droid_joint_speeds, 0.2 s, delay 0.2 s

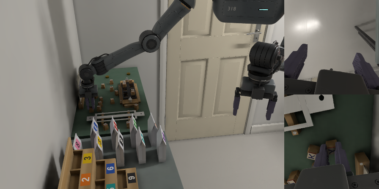R joints 18 33 55 36 -6 -73 -79, 309 -744 39, 0 0 -100, 41 -91 0, 17. L joints 34 -14 -17 78 -3 -115 25, 565 29 291, 0 0 -100, 0 -100 0, 94. Torso joints 670. Base. Camera 1365 -96 773, -83 -27 -48, -30 95 -2

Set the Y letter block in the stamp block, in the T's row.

[-0.15, -0.24, 0.16, 0.67, 0.15, -0.39, 0.27, 0.91, 0.00, 0.00, 0.00, 0.01, 0.00, 0.00, 0.00, 0.00, 0.000, 0.000, 0.000, 0.00]
